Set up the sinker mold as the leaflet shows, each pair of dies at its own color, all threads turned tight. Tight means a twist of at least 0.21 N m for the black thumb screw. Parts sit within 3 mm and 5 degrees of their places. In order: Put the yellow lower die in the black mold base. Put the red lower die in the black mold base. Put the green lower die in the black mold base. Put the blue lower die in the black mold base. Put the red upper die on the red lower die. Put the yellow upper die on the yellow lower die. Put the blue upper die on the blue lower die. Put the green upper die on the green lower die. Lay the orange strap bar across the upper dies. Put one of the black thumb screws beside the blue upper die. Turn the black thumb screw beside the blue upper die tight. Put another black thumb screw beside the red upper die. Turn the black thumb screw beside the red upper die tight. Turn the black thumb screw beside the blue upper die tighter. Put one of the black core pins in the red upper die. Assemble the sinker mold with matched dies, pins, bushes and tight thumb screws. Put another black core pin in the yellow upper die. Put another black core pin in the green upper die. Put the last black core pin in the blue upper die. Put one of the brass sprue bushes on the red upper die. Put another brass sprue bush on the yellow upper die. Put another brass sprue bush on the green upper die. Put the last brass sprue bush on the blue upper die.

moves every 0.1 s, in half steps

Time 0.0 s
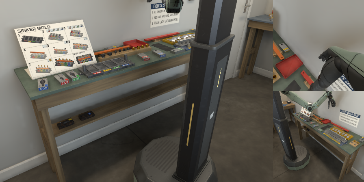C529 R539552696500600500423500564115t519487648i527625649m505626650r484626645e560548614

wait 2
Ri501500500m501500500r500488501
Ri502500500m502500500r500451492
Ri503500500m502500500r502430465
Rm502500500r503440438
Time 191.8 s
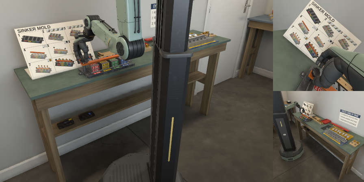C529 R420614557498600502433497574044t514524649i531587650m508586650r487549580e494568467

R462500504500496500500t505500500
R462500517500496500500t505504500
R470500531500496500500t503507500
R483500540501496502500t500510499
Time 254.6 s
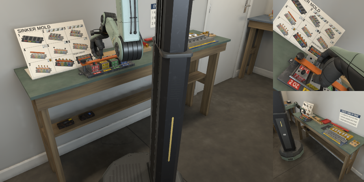C529 R444612567498600502442497581034t519530648i531583650m508582649r487549576e492568462

R545506591
R545506591
R547506591r500500501
R547506591
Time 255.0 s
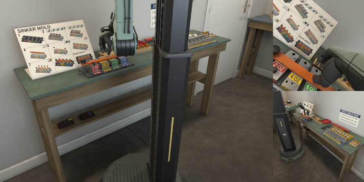C529 R454613587498600502442497581034t519529648i531583650m508583649r487548579e487569480

R546504593
R546504593502498499500
R547506591
R546506587
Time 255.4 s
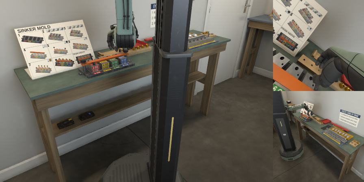C529 R463615605498600502441497580034t519529648i531583650m508583649r487548580e488566500

R538504575
R530502557
R519500537
R511500524
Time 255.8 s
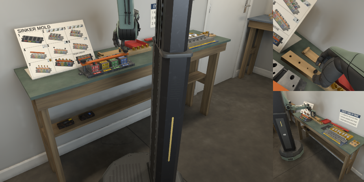C529 R471616621498600502441497580034t519529648i531583650m508583649r487548580e490561513

R506500513
R502500505
R501500502
hold
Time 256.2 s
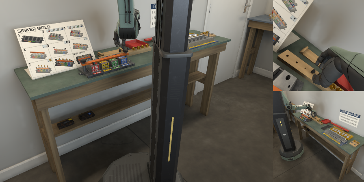C529 R473616624498600503441497581034t519529648i531583650m508583649r487548580e490561515

hold
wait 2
R496516502t500502500i500497500m501498500
R492530501t500505500i500494500m501494500
R492534501t500508500i500491500m500491500
